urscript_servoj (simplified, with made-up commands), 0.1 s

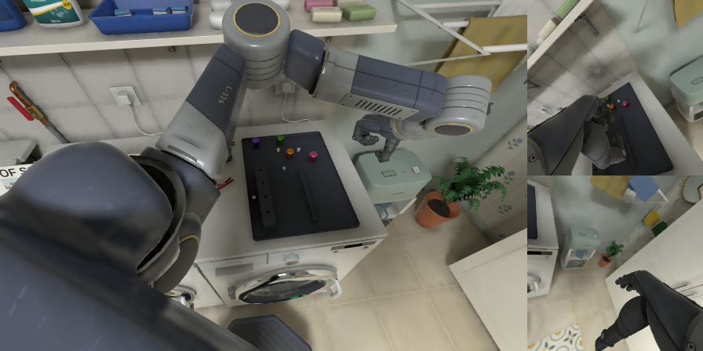R joints 96 50 -58 132 62 -101 11, 343 -342 255, 0 0 -100, 100 0 0, 96, tips 15 -12 123, 21 106 124, 4 106 125, -13 107 122, -28 104 102. L joints 11 106 -102 76 75 -99 116, 560 91 271, 1 0 -100, -60 -80 0, 15, tips 18 -26 107, 17 -68 108, 6 -43 74, -10 -40 66, -21 -39 59. Torso joints 670. Base. Head 39 52. Camera 91 47 675, 48 39 -79, 63 -78 0
right: servoj([1.6679, 0.8646, -1.0053, 2.2979, 1.0821, -1.7674, 0.1892])
right: rq_move(0)
right: set_thumb([0.015, -0.012, 0.123])
right: set_index([0.021, 0.106, 0.124])
right: set_middle([0.004, 0.106, 0.125])
right: set_ring([-0.013, 0.107, 0.122])
right: set_little([-0.028, 0.104, 0.102])
left: servoj([0.1838, 1.8434, -1.7875, 1.3347, 1.3049, -1.7226, 2.0272])
left: rq_move(216)
left: set_thumb([0.018, -0.026, 0.107])
left: set_index([0.017, -0.068, 0.108])
left: set_middle([0.006, -0.043, 0.074])
left: set_ring([-0.010, -0.040, 0.066])
left: set_little([-0.021, -0.039, 0.059])
set_torso([0.670])
set_base([0.000, 0.000, 0.0000])
set_head([0.6809, 0.9060])

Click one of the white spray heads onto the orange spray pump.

right: servoj([1.6654, 0.8649, -1.0067, 2.2938, 1.0797, -1.7655, 0.1878])
left: servoj([0.2027, 1.8255, -1.7955, 1.3341, 1.2943, -1.7188, 2.0430])
left: rq_move(218)
left: set_thumb([0.018, -0.028, 0.106])
left: set_index([0.018, -0.067, 0.107])
left: set_ring([-0.010, -0.041, 0.065])
left: set_little([-0.021, -0.039, 0.060])
set_base([0.000, 0.000, 0.0001])
